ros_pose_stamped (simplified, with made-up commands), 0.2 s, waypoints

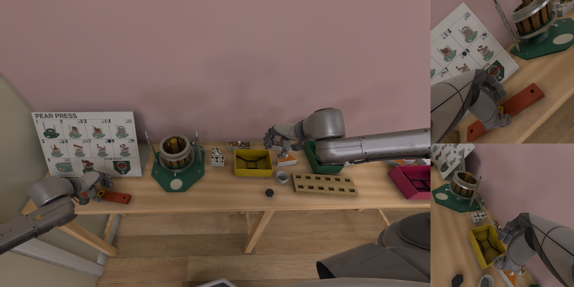R 507 -350 1057, -1 0 -100, 96 28 0, 39, tips 14 23 134, 25 78 136, 7 78 135, -11 79 131. L 600 318 891, 0 0 -100, -91 41 0, 44, tips 14 -21 134, 24 -80 135, 6 -82 135, -11 -82 131. Base. Head -15 48. Camera 131 -21 1598, 64 -17 -75, -26 -97 0
right_pose: {position: {x: 0.5074, y: -0.3496, z: 1.0570}, orientation: {x: -0.599, y: -0.801, z: 0.000, w: 0.003}}
right_gripper: {position: 0.0390}
right_thumb: {thumb_x: 0.0141, thumb_y: 0.0230, thumb_z: 0.1340}
right_index: {index_x: 0.0253, index_y: 0.0782, index_z: 0.1358}
right_middle: {middle_x: 0.0068, middle_y: 0.0783, middle_z: 0.1354}
right_ring: {ring_x: -0.0110, ring_y: 0.0787, ring_z: 0.1315}
left_pose: {position: {x: 0.6001, y: 0.3178, z: 0.8908}, orientation: {x: -0.544, y: 0.839, z: 0.000, w: 0.000}}
left_gripper: {position: 0.0438}
left_thumb: {thumb_x: 0.0137, thumb_y: -0.0209, thumb_z: 0.1340}
left_index: {index_x: 0.0244, index_y: -0.0804, index_z: 0.1352}
left_middle: {middle_x: 0.0063, middle_y: -0.0815, middle_z: 0.1350}
left_ring: {ring_x: -0.0112, ring_y: -0.0816, ring_z: 0.1314}
base: {forward: 0.0000, left: 0.0000, turn_left: 0.000}
head: {pan: -0.263, tilt: 0.839}

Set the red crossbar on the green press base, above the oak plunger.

right_pose: {position: {x: 0.5075, y: -0.3497, z: 1.0569}, orientation: {x: -0.599, y: -0.801, z: 0.000, w: 0.003}}
right_gripper: {position: 0.0392}
right_thumb: {thumb_x: 0.0140, thumb_y: 0.0225, thumb_z: 0.1340}
right_index: {index_x: 0.0253, index_y: 0.0784, index_z: 0.1358}
right_middle: {middle_x: 0.0068, middle_y: 0.0790, middle_z: 0.1353}
right_ring: {ring_x: -0.0110, ring_y: 0.0789, ring_z: 0.1315}
left_pose: {position: {x: 0.5996, y: 0.3173, z: 0.8737}, orientation: {x: -0.545, y: 0.839, z: 0.000, w: 0.000}}
left_gripper: {position: 0.0355}
left_thumb: {thumb_x: 0.0147, thumb_y: -0.0258, thumb_z: 0.1340}
left_index: {index_x: 0.0244, index_y: -0.0768, index_z: 0.1351}
left_middle: {middle_x: 0.0063, middle_y: -0.0776, middle_z: 0.1350}
left_ring: {ring_x: -0.0112, ring_y: -0.0767, ring_z: 0.1314}
base: {forward: -0.0002, left: -0.0001, turn_left: 0.000}
head: {pan: -0.260, tilt: 0.838}
